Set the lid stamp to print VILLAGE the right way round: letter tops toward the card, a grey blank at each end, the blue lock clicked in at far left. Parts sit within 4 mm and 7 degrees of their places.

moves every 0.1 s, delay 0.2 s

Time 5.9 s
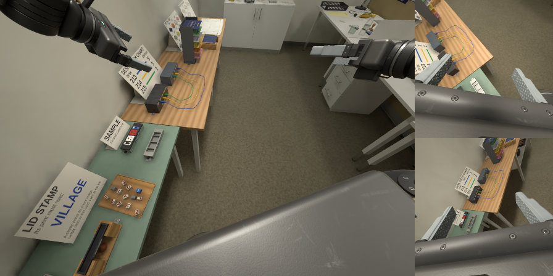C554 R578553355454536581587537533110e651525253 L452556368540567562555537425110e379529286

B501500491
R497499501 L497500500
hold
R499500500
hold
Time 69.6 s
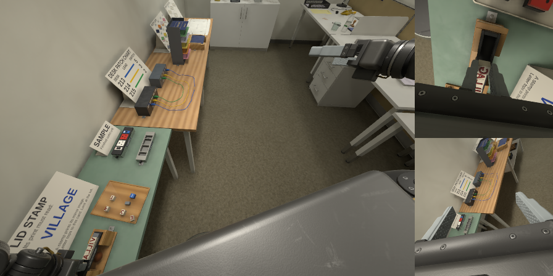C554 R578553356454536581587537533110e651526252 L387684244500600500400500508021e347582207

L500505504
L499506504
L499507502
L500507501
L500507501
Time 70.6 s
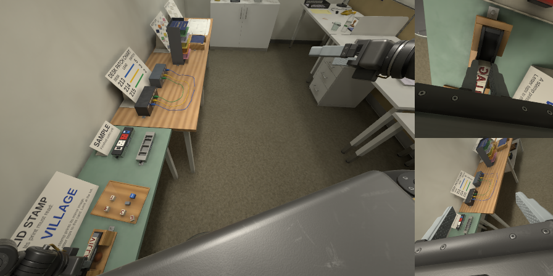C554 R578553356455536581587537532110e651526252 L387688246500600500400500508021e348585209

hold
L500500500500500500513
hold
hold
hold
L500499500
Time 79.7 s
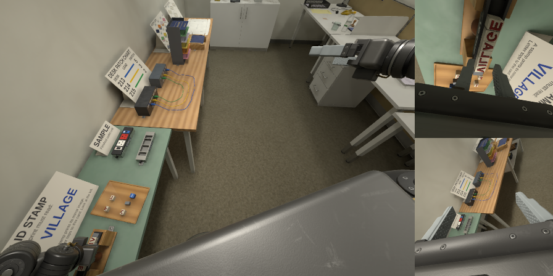C554 R578553356454536581587537532110e651526252 L389682262472592527405470503034e351593212

L517514561502500492500
L517524557496500490500e520520549
L515531547485499487500e525518561
L513534536475499485500e531514569
L510529521475499487500
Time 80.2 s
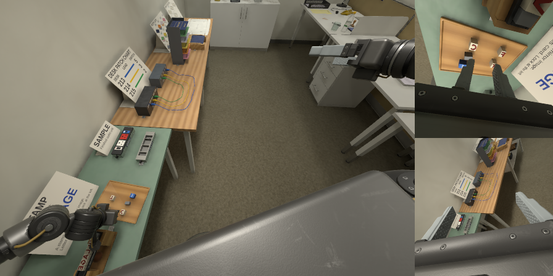C554 R578553356455536581587537532110e651526252 L397689292482593533402481501034e359604230

L507521510481499492500
L503513502490500496500
L501507499
hold
hold
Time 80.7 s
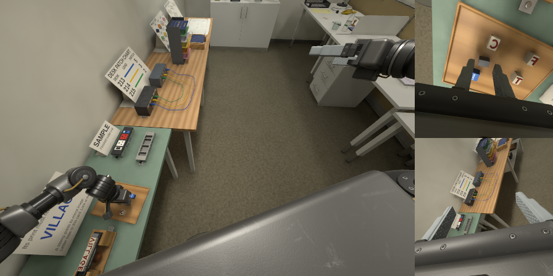C554 R578553355455536581587537532110e651525251 L402702303500600500400500503034e372609254

L499500501
hold
hold
L500506500
L500512501
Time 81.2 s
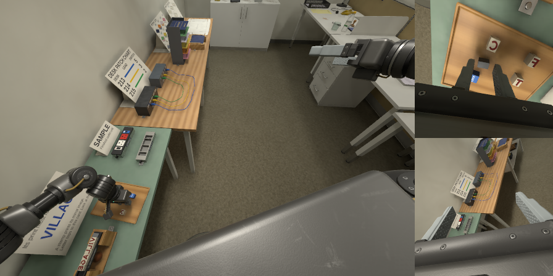C554 R578553356455536581587537532110e651526252 L402703303500600500400500503034e372609254

L500513500
L500509500500500500483
L500505500
L500502500
hold
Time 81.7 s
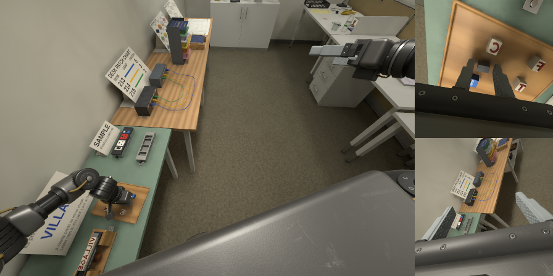C554 R578553356455536581587537532110e651526252 L402707303500600500400500503034e374611255

hold
L500498500
L500495500
L500488500
L499481499502500501500
L496473494510500505500
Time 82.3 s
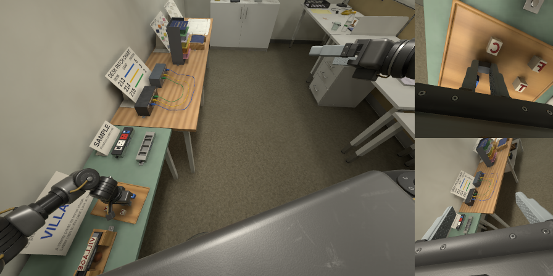C554 R578553356455536581587537532110e651526252 L402707303500600500400500503021e374611255

L492468486519500509500
L488465472524501513500
L486463458524501515500
L484464443515501513500e474482430
L483468436504500509500
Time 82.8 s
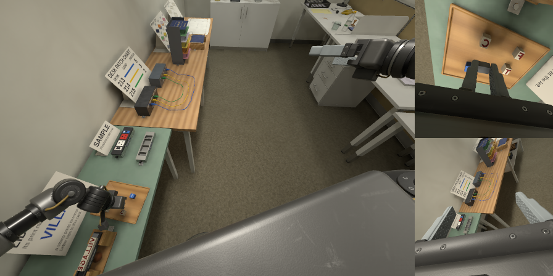C554 R578553356454536581587537533110e651526252 L399693298489597522401488502021e363607240

L483478434497500506500
L483488433493500505500
L484496431489500502500
L486500432485500498500
L489504437482500489500
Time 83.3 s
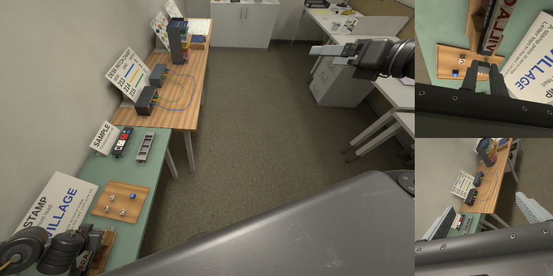C554 R578553356454536581587537533110e651526252 L390679267474592530404472502021e352595212

L493506447481500482500
L497508463485500481500
L500510480491500485500
L501509492495501491500
L501505498
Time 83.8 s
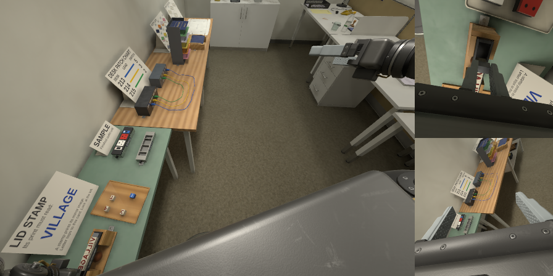C554 R578553356454536581587537533110e651526252 L386681238492600504401492508021e347580201

L500502500
L500501500
hold
hold
L500503502
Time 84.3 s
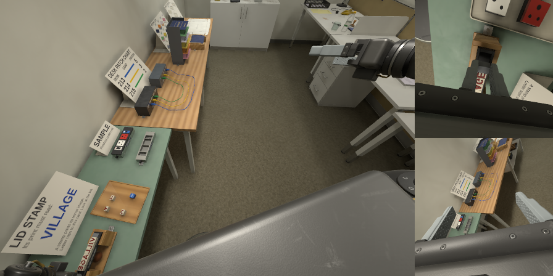C554 R578553356454536581587537532110e651526252 L386683236500600499400500509021e347579200

L500505504
L500506503501499500500
L500506501
L500507500
L500507501
L500505502
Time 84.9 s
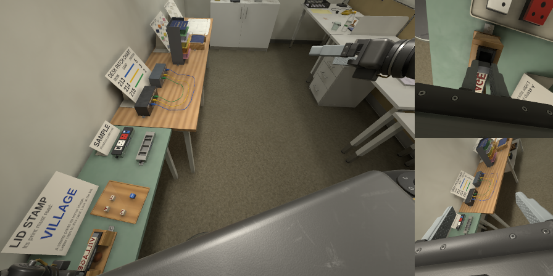C554 R578553356455536581587537532110e651526252 L386686237500600500400500508021e347581200

L501503503
hold
hold
hold
L500500501500500500513
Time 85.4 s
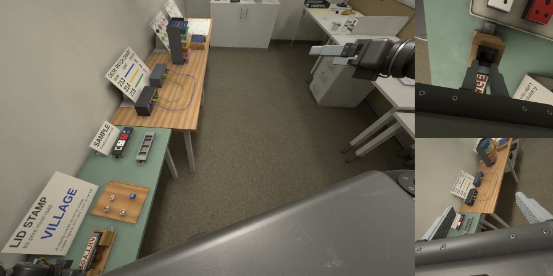C554 R578553356455536581587537532110e651526252 L386688238500600500400500508021e348583201

hold
hold
hold
L500499499
L500496499
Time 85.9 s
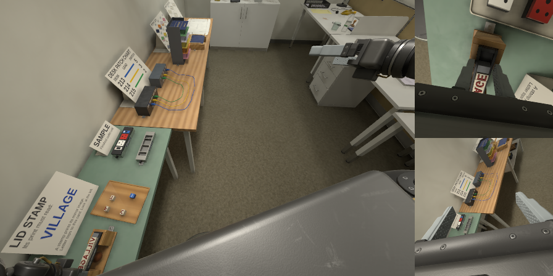C554 R578553356454536581587537532110e651526252 L386688238500600500400500508034e348583201

L499492500
L499488501500500501500
L500488506502501505500
L502491514506501511500
L505495528511501516500
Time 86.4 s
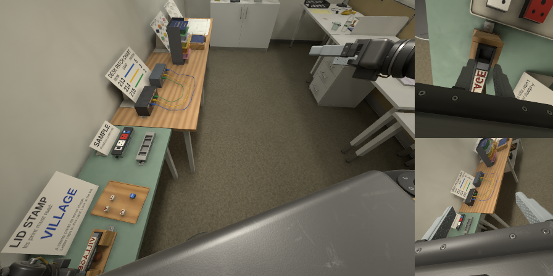C554 R578553356455536581587537532110e651526252 L386684239499600501400499508034e347581201

L508497544515502519500
L512498559517503515500e514537530
L516499568514504507500e512531534
L517501571510505500500e514524538
L518504571506505496500
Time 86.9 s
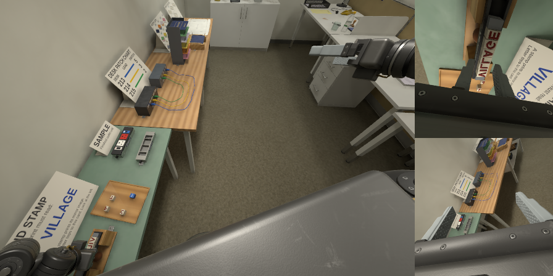C554 R578553356455536581587537532110e651526252 L390682259475594523404473508034e351593210

L518511571503504495500
L518520570501504494500
L517527566495504493500
L516532559487504491500
L514531547481503490500
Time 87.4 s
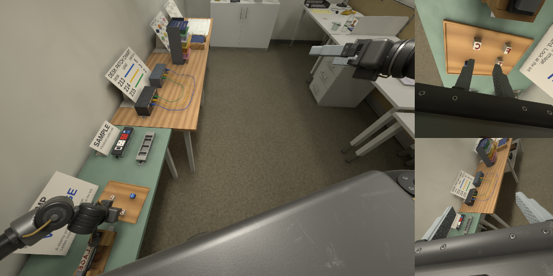C554 R578553356455536581587537532110e651526252 L399688295484594531403479514034e360606231

L511527532479501490500
L507519517483500493500
L504510506490500496500
L500504500
hold
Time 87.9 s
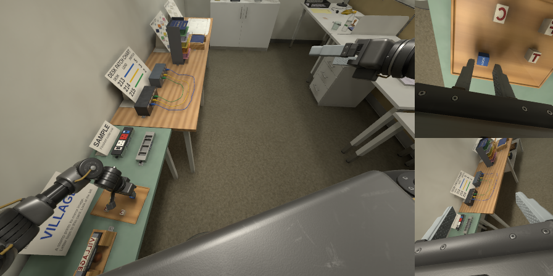C554 R578553355455536581587537532110e651525251 L405702313499600502402499521034e378611259

hold
L500500500
hold
hold
hold
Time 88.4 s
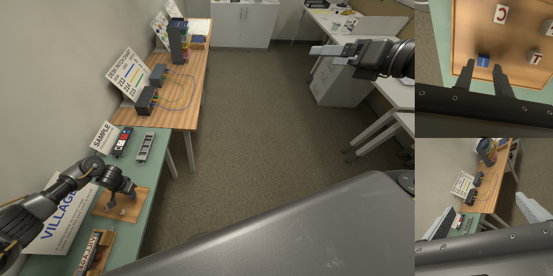C554 R578553356455536581587537532110e652526252 L405702313500600500402500521034e380611262

L500506500500499500500
L500512500500498500500
L501513500500498500500
L500509500500499500483
L500504500
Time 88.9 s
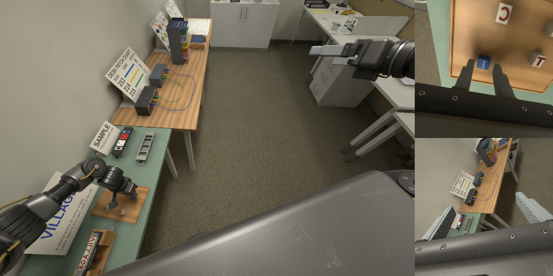C554 R578553356454536581587537533110e652526252 L405705313500600500402500519034e381612262

hold
L500500500
hold
hold
hold
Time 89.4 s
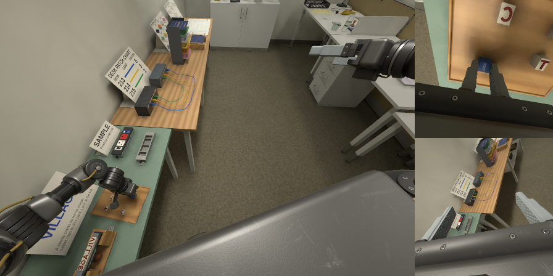C554 R578553356454536581587537532110e651526252 L405707313500600500402500519021e382613262

L500498500
L500495500
L499488500500500501500
L498481499502502501500e489491498
L497473496507507504500
L494468491512514507500
L490465484516525512500
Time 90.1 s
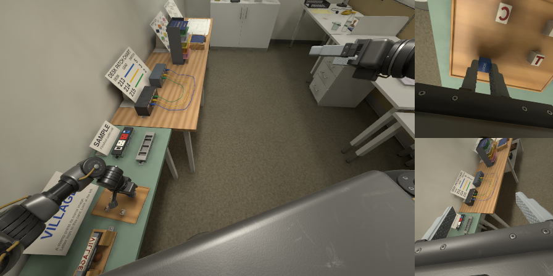C554 R578553356455536581587537532110e651526252 L405702313499600502402499520021e379611262

L486464475517535517500
L484466464513543523500
L482470456506549527500
L483480451495551526500
L483488447487553524500e478474471
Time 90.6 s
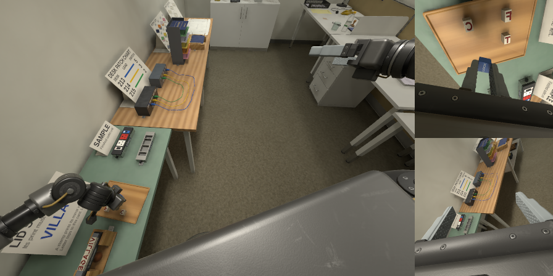C554 R578553356454536581587537533110e652526252 L399685303483594531426467559021e362604244

L485495446482552522500e480476475
L486500443480552520500
L487501443479552519500
L488501443479552517500
L490501444478552514500
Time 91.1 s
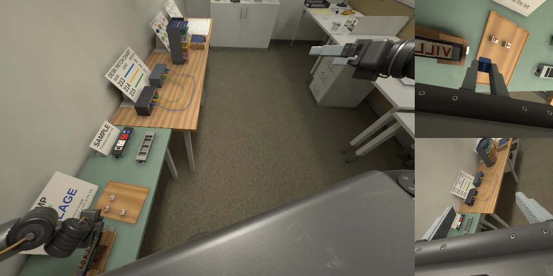C554 R578553356454536581587537532110e651526252 L391679276476592532518472594021e351592228

L491501443477552510500
L493501446476551503500
L495501452477547497500
L498502460481540491500
L500503470486531488500
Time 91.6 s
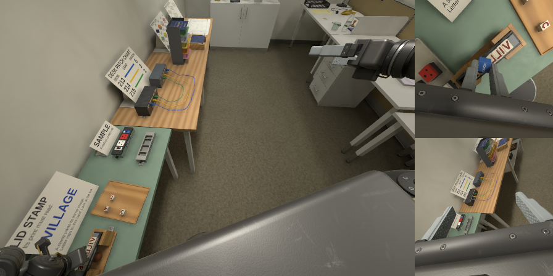C554 R578553356454536581587537533110e651526252 L386679248479596516590513543021e346582211

L500506480492521489500
L500509489496511492500
L500508496498505496500
L500505499
L500503500
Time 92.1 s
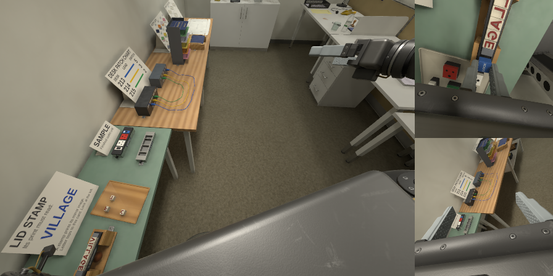C554 R578553356454536581587537533110e651526252 L385682234499600501600501493021e345574203

hold
hold
hold
L500501502500500500492
L501502504
L501503503
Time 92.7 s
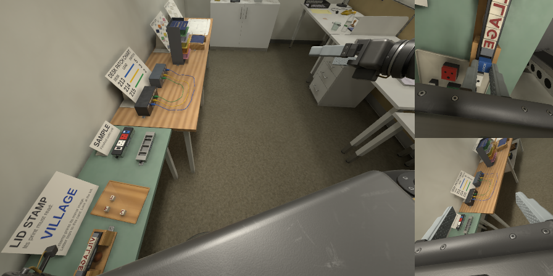C554 R578553356455536581587537532110e651526252 L385683233500600500600500491021e345574203

L500504501
L499505499
L500506499
L500506500
L500506500
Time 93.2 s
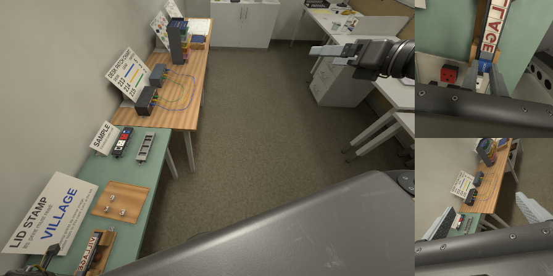C554 R578553356455536581587537532110e651526252 L386685234500600500600500491021e345576204

L500506500
L500506501
L500509501e500504505
L500511500
L500511501
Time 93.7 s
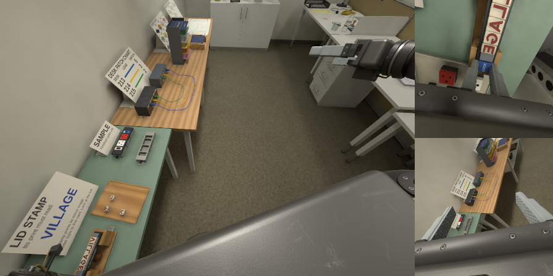C554 R578553356454536581587537532110e651526252 L385688234500600500600500491021e345577204

hold
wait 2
L500507501
L500502501
L500499501
L500496501
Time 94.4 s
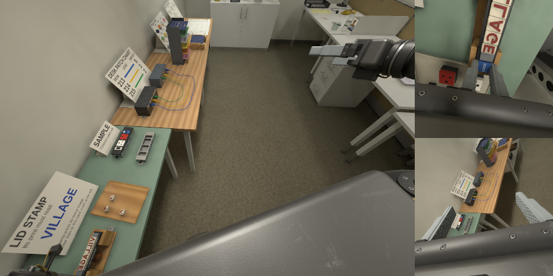C553 R578553356454536581587537533110e651526252 L385687234499600500600501491021e345577205

L500495501
hold
hold
hold
hold
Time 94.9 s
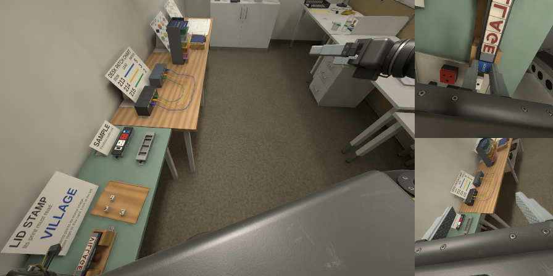C554 R578552356455536581587537532110e651525252 L385686234500600499600500491021e345576205

L501502501
L501504501501500500513
L501504501
hold
hold
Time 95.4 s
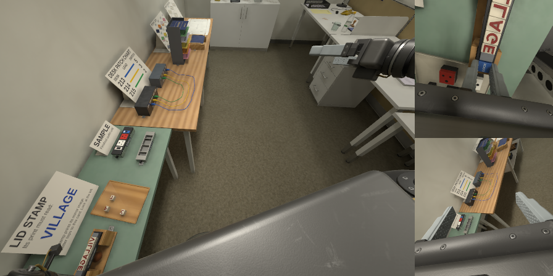C554 R578552356455536581587537533110e652526252 L386687234500600500600500491021e346577205

L499498499
L499488499
L500477499500500500540
L500470500500500500540
L500470500500500500540
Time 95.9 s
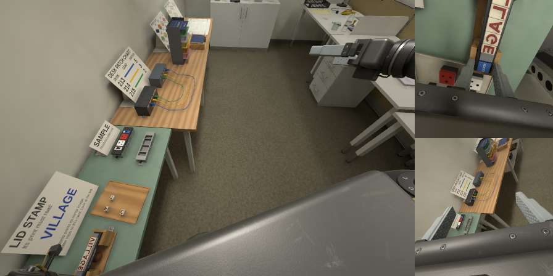C554 R578553356454536581587537532110e652526252 L386686234500600500600500491034e345576204

L500470500500500500540
L500470500500500500533
L500470500
L500473500
L500483500
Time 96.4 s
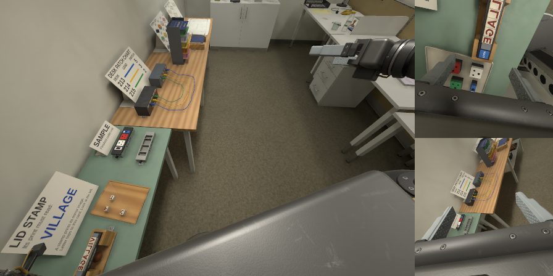C554 R578553356454536581587537532110e651526252 L385670234500600500600500491105e344567200

hold
L500500500
hold
hold
hold
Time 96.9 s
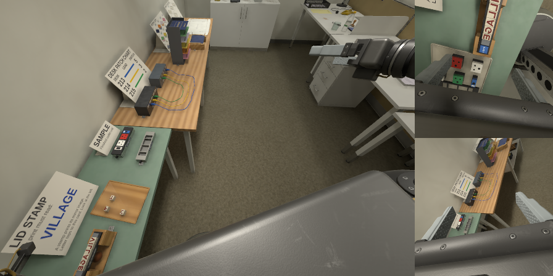C554 R578553356454536581587537533110e651526252 L386663234500600500600500491110e343564199

hold
hold
hold
hold
hold
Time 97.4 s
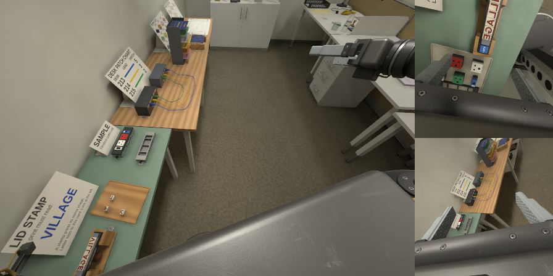C554 R578553356454536581587537532110e651526252 L386663234500600500600500491110e344564199

hold
hold
hold
hold
hold
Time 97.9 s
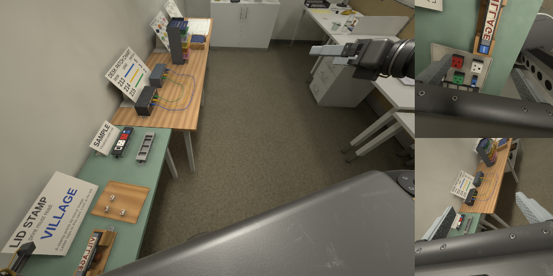C554 R578553356455536581587537532110e651526252 L386663234500600500600500491110e344564199

done
